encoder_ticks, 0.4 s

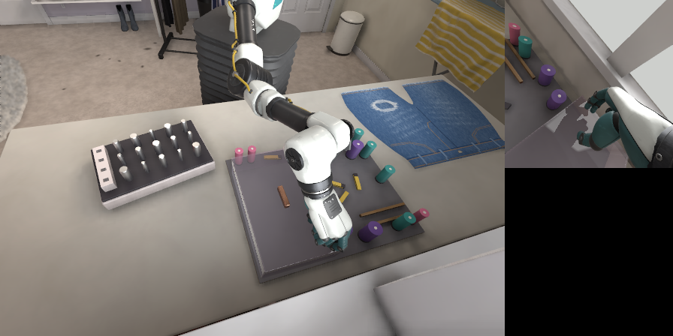R joints 52 51 55 39 -71 -3, 541 -683 109, 0 0 -100, 91 -42 0, 46, tips 15 16 124, 24 77 125, 6 77 125, -10 40 66, -21 39 60. Torso joints 227. Base. Camera 452 -946 621, -21 54 -82, 88 46 8
2636,2634,2675,2488,1244,2011,46,15,16,124,24,77,125,6,77,125,-10,40,66,-21,39,60,227,0,0,2048

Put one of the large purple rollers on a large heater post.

2633,2637,2675,2495,1247,2010,46,15,16,124,24,77,125,6,77,125,-10,40,67,-21,39,60,227,23,18,2088
